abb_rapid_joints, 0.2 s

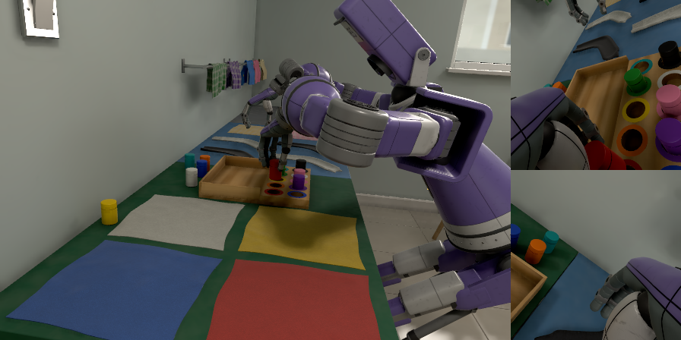R joints 125 61 -70 109 70 -80 41, 580 -240 143, 0 0 -100, 99 10 0, 50, tips 15 14 124, 21 79 126, 4 79 125, -12 80 122. L joints 138 62 -89 134 83 -60 28, 445 100 106, 1 0 -100, -67 75 -1, 27, tips 16 -26 124, 21 -69 125, 3 -67 126, -12 -62 122. Torso joints 237. Base. Camera 288 1063 385, 21 -93 -29, -97 -23 6
T_ROB_R: MoveAbsJ [125.4,61.1,-69.7,109.3,70.5,-79.6,41.3], vmax, fine, tool0;
T_ROB_R: g_MoveTo 49.9;
T_ROB_R: Set_thumb [15.0,14.0,124.0];
T_ROB_R: Set_index [21.0,78.8,125.5];
T_ROB_R: Set_middle [4.1,79.1,125.4];
T_ROB_R: Set_ring [-12.5,79.9,121.8];
T_ROB_L: MoveAbsJ [137.6,61.6,-88.8,133.6,83.4,-60.3,28.0], vmax, fine, tool0;
T_ROB_L: g_MoveTo 27.0;
T_ROB_L: Set_thumb [15.5,-25.7,124.0];
T_ROB_L: Set_index [21.3,-68.5,125.3];
T_ROB_L: Set_middle [3.4,-66.8,125.6];
T_ROB_L: Set_ring [-12.3,-62.5,122.0];
Set_torso [236.9];
Set_base [0.0,0.0,0.0];

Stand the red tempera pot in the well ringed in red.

T_ROB_R: g_MoveTo 49.4;
T_ROB_R: Set_thumb [15.0,14.1,124.0];
T_ROB_R: Set_index [20.9,79.0,125.5];
T_ROB_R: Set_middle [4.1,79.2,125.4];
T_ROB_R: Set_ring [-12.4,79.5,121.8];
T_ROB_L: MoveAbsJ [134.5,61.9,-90.1,134.5,79.3,-58.5,28.9], vmax, fine, tool0;
T_ROB_L: g_MoveTo 12.6;
T_ROB_L: Set_thumb [16.3,-38.5,120.8];
T_ROB_L: Set_index [20.8,-60.3,123.4];
T_ROB_L: Set_middle [3.8,-61.8,124.1];
T_ROB_L: Set_ring [-12.4,-63.2,122.0];
